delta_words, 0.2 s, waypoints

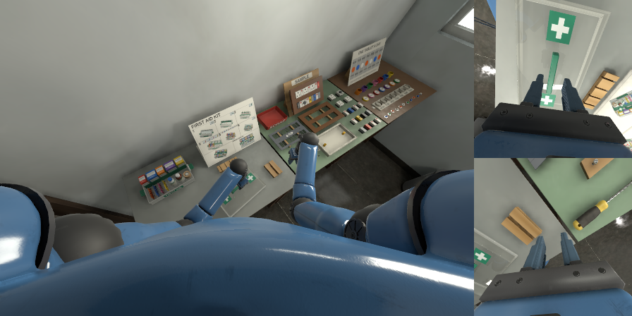R 326 817 408, 0 100 2, 100 0 7, 32. L 7 831 277, 0 100 0, -65 0 76, 38. Base. Camera 938, 0 88 47, 100 0 0

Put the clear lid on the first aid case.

R right 0 L right 2 down 20 near 1 tipaway 0 B500500500
